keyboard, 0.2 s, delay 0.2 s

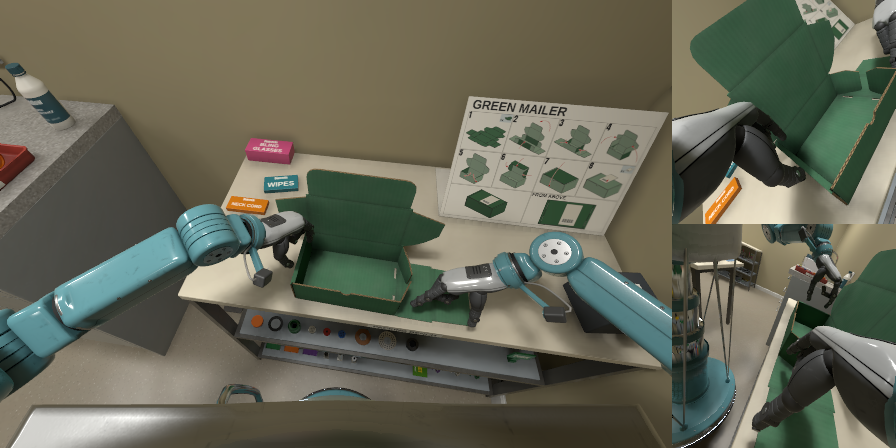R 217 568 187, -19 94 -29, -95 -10 31, 72, tips 15 -12 123, 15 106 124, 6 44 74. L -77 515 300, 17 98 1, -56 11 -82, 34, tips 15 -14 125, 15 -81 125, 7 -44 74. Base. Head 0 54. Camera 623, 0 81 58, 100 0 0

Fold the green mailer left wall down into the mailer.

R> x1 L> d1 r1 k2 q7 j1
